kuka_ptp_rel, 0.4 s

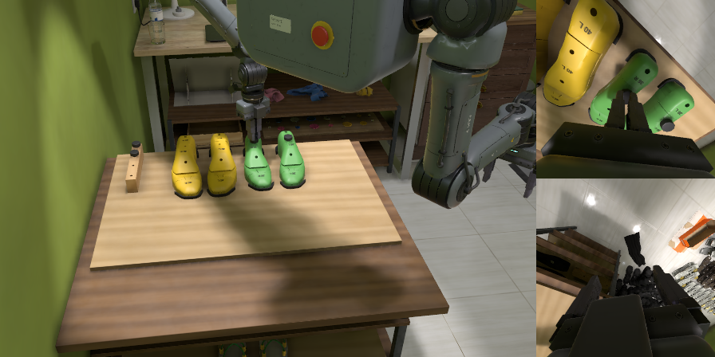R joints -1 0 4 101 1 -100 -5, 425 -276 162, 0 0 -100, 0 -100 0, 94. L joints 44 81 -100 110 -38 -22 7, 233 438 117, 0 0 -100, 98 -21 0, 10. Torso joints 639. Base. Camera -768 -568 892, 61 57 -55, 68 -73 -1

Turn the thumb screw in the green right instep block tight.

R: PTP_REL {A1 0.04, A2 0.03, A3 0.06, A4 0.05, A5 -0.01, A6 -0.07, A7 -0.05}
L: PTP_REL {A1 5.52, A2 -0.73, A3 -6.23, A4 -0.22, A5 0.57, A6 0.25, A7 -39.17}
